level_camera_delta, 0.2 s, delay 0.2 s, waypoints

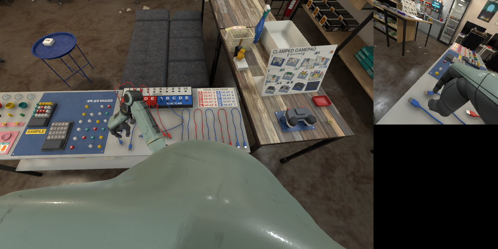R -359 778 342, 3 97 -24, -99 -1 -16, 9, tips 20 35 148, 21 75 150, 7 52 89, -13 48 79. Base. Camera 861, 0 88 47, 100 0 0

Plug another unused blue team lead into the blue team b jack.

R503512503500496500501t500500501i500502500m500500501r499500501
